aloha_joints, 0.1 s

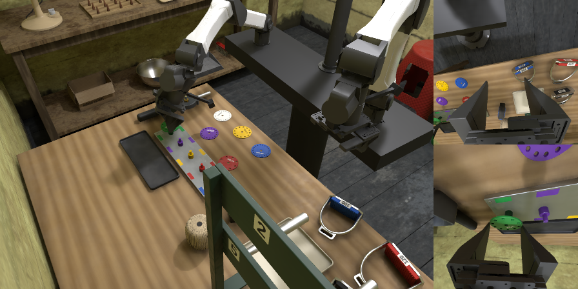R joints 28 63 48 42 116 40, 594 -66 53, 56 -19 -81, 31 95 -1, 64. L joints -22 7 98 77 90 -25, 289 414 210, -4 -1 -100, 5 100 -2, 75. Camera 901 828 823, -35 -64 -68, -87 50 -3
[-0.388, 0.130, 1.718, 1.339, 1.575, -0.435, 1.00, 0.495, 1.108, 0.841, 0.735, 2.017, 0.697, 0.85]

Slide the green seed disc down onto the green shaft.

[-0.388, 0.130, 1.718, 1.339, 1.575, -0.435, 1.00, 0.498, 1.100, 0.862, 0.712, 2.019, 0.698, 0.72]
